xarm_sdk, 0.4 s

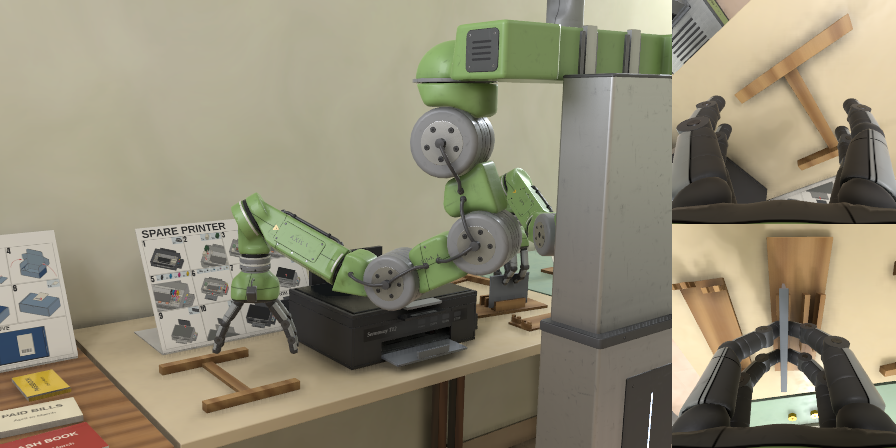R 516 -426 91, 3 0 -100, 99 -13 3, 0, tips 19 -6 146, 18 7 146, -18 6 146, -18 -7 146. L 423 383 93, 0 0 -100, 56 83 0, 126, tips 19 74 147, 18 -74 146, -18 -74 147, -18 74 147. Base. Camera -786 1013 567, 82 -55 -17, -56 -83 0
right.set_servo_cartesian([515.7, -426.3, 91.4, 178.4, 0.0, 82.3])
right.set_gripper_position(0)
right.move_thumb(18.8, -6.4, 146.0)
right.move_index(18.4, 7.0, 145.9)
right.move_middle(-18.4, 6.0, 146.2)
right.move_ring(-18.4, -7.5, 145.7)
left.set_servo_cartesian([423.1, 383.3, 92.6, 179.9, -0.1, 145.8])
left.set_gripper_position(850)
left.move_thumb(18.8, 74.5, 146.8)
left.move_index(18.4, -73.9, 146.5)
left.move_middle(-18.4, -73.6, 146.7)
left.move_ring(-18.4, 74.0, 147.0)
base.move(0.0, 0.0, 0.0)

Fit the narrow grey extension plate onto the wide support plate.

right.set_servo_cartesian([515.4, -426.8, 120.6, 178.4, 0.1, 82.2])
right.move_thumb(18.7, 20.2, 130.1)
right.move_index(18.4, -29.1, 120.9)
right.move_middle(-18.4, -31.9, 119.1)
right.move_ring(-18.4, 27.8, 120.9)
left.set_servo_cartesian([423.0, 383.3, 92.7, 180.0, -0.1, 145.8])
left.set_gripper_position(849)
left.move_thumb(18.7, 74.4, 146.9)
left.move_index(18.4, -74.0, 146.4)
left.move_middle(-18.4, -73.7, 146.6)
left.move_ring(-18.4, 74.4, 146.6)
base.move(0.1, -0.1, 0.0)
